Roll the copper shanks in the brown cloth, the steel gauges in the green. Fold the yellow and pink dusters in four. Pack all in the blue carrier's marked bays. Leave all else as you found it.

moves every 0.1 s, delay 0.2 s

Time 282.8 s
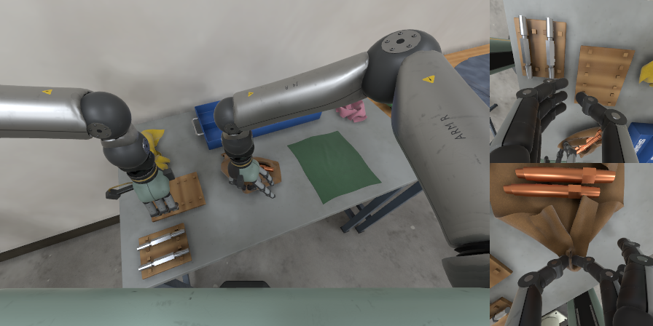C555 R504651334511599499598489485001t500489644i523577645m500507644r477584643e559542323 L446634314501600500464501593012t500516645i523486646m500486647r477486647e381537296 E500554

R501512487t500512495
R501507492
hold
Rm500483492
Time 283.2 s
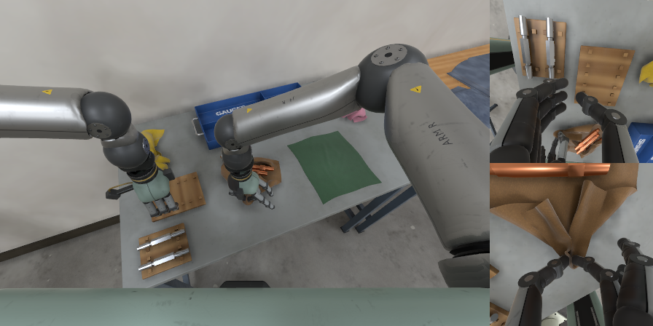C555 R504657328511599499598489485001t500489644i523577645m500507644r477584643e558547323 L446634314501600500464501593012t500516645i523486646m500486647r477486647e381537296 E500554

hold
R501499498t500512495
R501500496
R501501494
R501502491t500513494
R501503489m500482491
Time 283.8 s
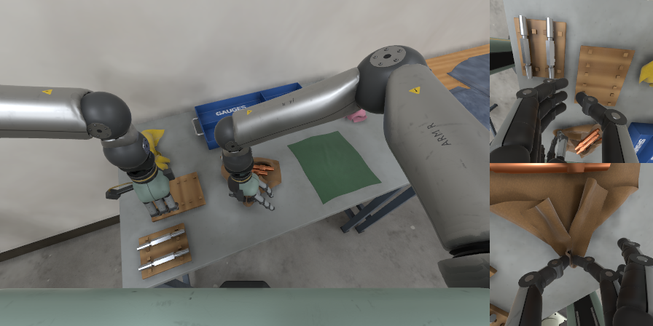C555 R504658327511599499598489485001t500489644i523577645m500507645r477584643e558548323 L446634314501600500464501593012t500516645i523486646m500486647r477486647e381537296 E500554

R501504489
R501503491t500512495m500483492
R501501495t500510496m500485493
R500500497m500486494r500505497
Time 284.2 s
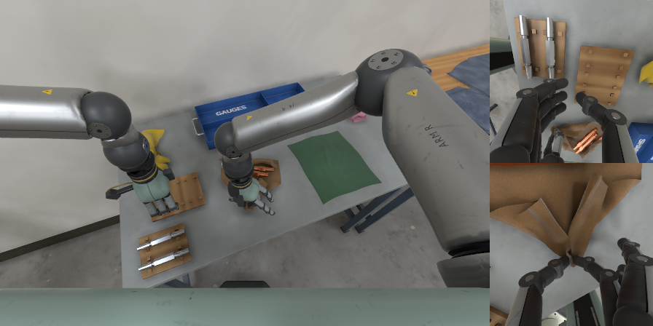C555 R504660323511599499598489485000t500489644i523577645m500508645r477584643e558549323 L446634314501600500464501593012t500516645i523486646m500486647r477486647e381537296 E500554

R500500498t500506497i500507497m500491496
R501500498t500501500i500514493m500499500r500510493
Rt500494501i500518489m500506501r500513491
Rt500494501m500508501
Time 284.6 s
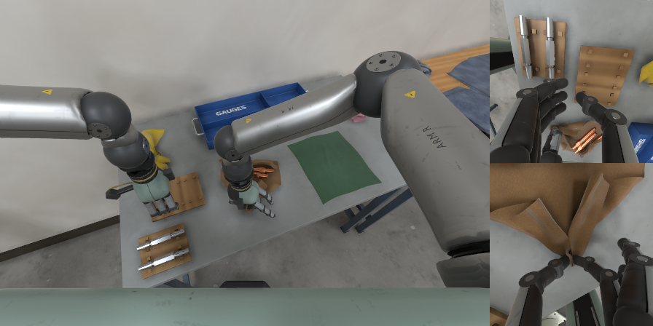C555 R504660322511599499598489485001t500489644i523579644m500508645r477586642e558550323 L446634314501600500464501593012t500516645i523486646m500486647r477486647e381537296 E500554

Rt500493501i500512491m500508501r500509493
Rt500497500m500504501
Rt500499500i500506496m500501500
Rt500498500m500502500r500504497
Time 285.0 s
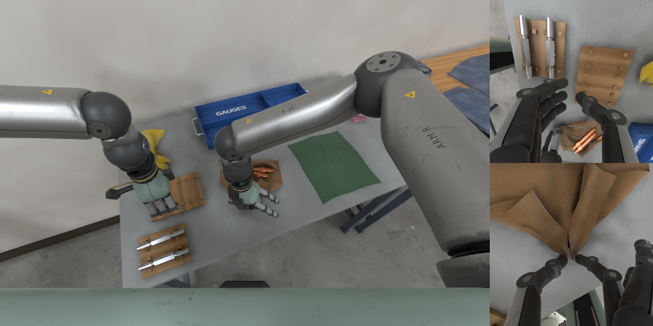C555 R504660322511599499598489485013t500484645i523597634m500515646r477596635e558550323 L446634314501600500464500593012t500516645i523486646m500486647r477486647e381537296 E500554

R501500499
Rt500498500r500504496
Rt500496500i500502498m500503500r500503497
Rt500497500i500502498
